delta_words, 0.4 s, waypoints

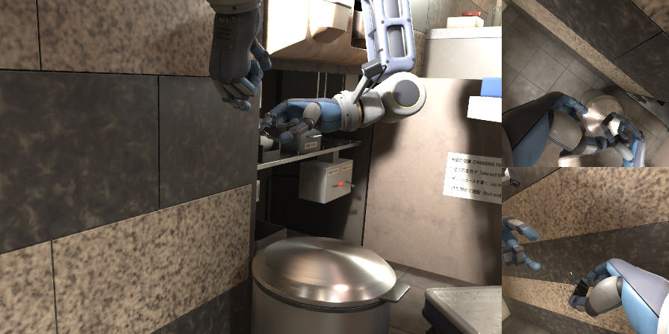R 39 80 652, -61 45 -65, -77 -17 61, 13, tips 13 22 104, 14 57 105, 5 38 52, -9 36 47. L 4 7 587, 48 48 74, 40 -86 30, 31, tips 12 -9 104, 12 -70 105, 5 -37 62, -9 -34 55. Camera 680, 1 20 98, 100 -3 0

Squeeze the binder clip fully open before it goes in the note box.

R right 10 away 75 tipaway 11 cw 9 tipleft 3 close 12t502517495i502484496m500500500r500500500 L left 5 up 48 near 8 open 1t500500500i500500500m500500500r500501499
